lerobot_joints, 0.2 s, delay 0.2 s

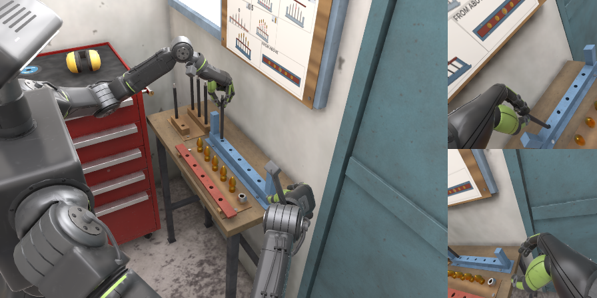R joints 40 54 -44 112 60 -43 70, 522 -130 184, 8 76 -64, 99 -10 1, 46, tips 15 16 124, 24 77 125, 6 77 125, -10 40 66, -21 39 59. L joints 49 42 -22 88 56 -79 -4, 595 303 199, 9 -3 -100, -92 37 -9, 2, tips 15 -37 124, 24 -53 126, 6 -57 126, -10 -40 59, -20 -38 54. Torso joints 430. Base. Camera 78 -614 818, 39 69 -61, 87 -49 1
{"right_j1.pos": 40.3, "right_j2.pos": 53.6, "right_j3.pos": -43.8, "right_j4.pos": 112.1, "right_j5.pos": 59.6, "right_j6.pos": -42.7, "right_j7.pos": 69.8, "right_grip.pos": 47, "right_thumb_x.pos": 15.1, "right_thumb_y.pos": 16.4, "right_thumb_z.pos": 124.5, "right_index_x.pos": 23.7, "right_index_y.pos": 76.9, "right_index_z.pos": 125.5, "right_middle_x.pos": 6.0, "right_middle_y.pos": 76.9, "right_middle_z.pos": 125.4, "right_ring_x.pos": -9.8, "right_ring_y.pos": 40.1, "right_ring_z.pos": 66.5, "right_little_x.pos": -21.1, "right_little_y.pos": 39.4, "right_little_z.pos": 59.3, "left_j1.pos": 49.2, "left_j2.pos": 41.7, "left_j3.pos": -22.4, "left_j4.pos": 87.9, "left_j5.pos": 56.5, "left_j6.pos": -78.8, "left_j7.pos": -4.0, "left_grip.pos": 3, "left_thumb_x.pos": 15.2, "left_thumb_y.pos": -37.3, "left_thumb_z.pos": 123.9, "left_index_x.pos": 23.8, "left_index_y.pos": -52.8, "left_index_z.pos": 125.8, "left_middle_x.pos": 6.0, "left_middle_y.pos": -56.8, "left_middle_z.pos": 125.5, "left_ring_x.pos": -9.5, "left_ring_y.pos": -40.4, "left_ring_z.pos": 58.8, "left_little_x.pos": -20.5, "left_little_y.pos": -38.2, "left_little_z.pos": 54.0, "t1.pos": 429.8, "forward.pos": 0.0, "left.pos": 0.0, "turn_left.pos": 0.0}

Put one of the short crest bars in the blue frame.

{"right_j1.pos": 40.3, "right_j2.pos": 53.6, "right_j3.pos": -43.8, "right_j4.pos": 112.1, "right_j5.pos": 59.6, "right_j6.pos": -42.7, "right_j7.pos": 69.8, "right_grip.pos": 48, "right_thumb_x.pos": 15.1, "right_thumb_y.pos": 16.3, "right_thumb_z.pos": 124.5, "right_index_x.pos": 23.9, "right_index_y.pos": 76.7, "right_index_z.pos": 125.5, "right_middle_x.pos": 6.1, "right_middle_y.pos": 77.1, "right_middle_z.pos": 125.4, "right_ring_x.pos": -10.3, "right_ring_y.pos": 40.2, "right_ring_z.pos": 66.4, "right_little_x.pos": -20.8, "right_little_y.pos": 39.4, "right_little_z.pos": 59.2, "left_j1.pos": 49.1, "left_j2.pos": 41.4, "left_j3.pos": -22.7, "left_j4.pos": 87.7, "left_j5.pos": 56.1, "left_j6.pos": -78.4, "left_j7.pos": -3.9, "left_grip.pos": 0, "left_thumb_x.pos": 16.2, "left_thumb_y.pos": -46.8, "left_thumb_z.pos": 120.8, "left_index_x.pos": 22.6, "left_index_y.pos": -48.3, "left_index_z.pos": 124.2, "left_middle_x.pos": 5.9, "left_middle_y.pos": -51.6, "left_middle_z.pos": 123.3, "left_ring_x.pos": -9.8, "left_ring_y.pos": -40.6, "left_ring_z.pos": 58.5, "left_little_x.pos": -19.2, "left_little_y.pos": -38.4, "left_little_z.pos": 53.9, "t1.pos": 429.8, "forward.pos": 0.0, "left.pos": 0.1, "turn_left.pos": 0.0}
